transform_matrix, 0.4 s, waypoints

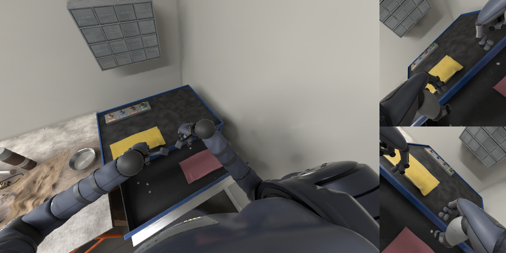R 455 -126 1015, 0 0 -100, 96 29 0, 34, tips 15 23 124, 24 71 125, 6 71 125, -10 40 66, -21 39 60. L 427 70 1015, 0 0 -100, -100 2 0, 33, tips 15 -23 125, 24 -71 126, 6 -71 125, -10 -41 66, -21 -39 60. Base. Head -20 52. Camera 122 -26 1576, 58 -21 -79, -34 -94 0
right matrix: -0.293 0.956 -0.002 0.455 0.956 0.293 -0.004 -0.126 -0.003 -0.003 -1.000 1.015; gripper: 0.034; thumb: 0.015 0.023 0.124; index: 0.024 0.071 0.125; middle: 0.006 0.071 0.125; ring: -0.010 0.040 0.066; little: -0.021 0.039 0.060
left matrix: -0.016 -1.000 0.000 0.427 -1.000 0.016 0.002 0.070 -0.002 0.000 -1.000 1.015; gripper: 0.033; thumb: 0.015 -0.023 0.125; index: 0.024 -0.071 0.126; middle: 0.006 -0.071 0.125; ring: -0.010 -0.041 0.066; little: -0.021 -0.039 0.060
base: 0.000 0.000 0.000
head: -0.349 0.906

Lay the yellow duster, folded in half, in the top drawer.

right matrix: -0.295 0.956 0.001 0.517 0.956 0.295 0.002 0.009 0.002 0.001 -1.000 1.009; thumb: 0.015 0.022 0.125; index: 0.023 0.071 0.125; middle: 0.006 0.072 0.125; little: -0.021 0.040 0.059
left matrix: -0.015 -1.000 0.001 0.487 -1.000 0.015 0.002 0.205 -0.002 -0.001 -1.000 1.009; thumb: 0.015 -0.022 0.125; index: 0.024 -0.071 0.125; middle: 0.006 -0.070 0.125; ring: -0.010 -0.041 0.065
